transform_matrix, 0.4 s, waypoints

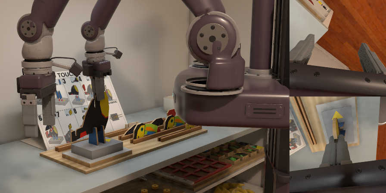R 433 -284 1000, -5 -7 -100, -82 57 0, 5. L 452 174 1017, 0 0 -100, 0 100 0, 94. Base. Camera 73 1065 1267, 15 -97 -19, -99 -15 0
right matrix: -0.571 -0.820 -0.049 0.433 -0.816 0.573 -0.074 -0.284 0.089 -0.002 -0.996 1.000; gripper: 0.005
left matrix: -1.000 0.000 -0.002 0.452 0.000 1.000 0.003 0.174 0.002 0.003 -1.000 1.017; gripper: 0.094
base: 0.000 0.000 0.000

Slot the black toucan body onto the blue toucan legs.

right matrix: -0.570 -0.820 -0.048 0.432 -0.817 0.572 -0.074 -0.284 0.089 -0.003 -0.996 0.989; gripper: 0.000
left matrix: -1.000 0.000 -0.001 0.451 0.000 1.000 0.002 0.174 0.001 0.002 -1.000 1.017
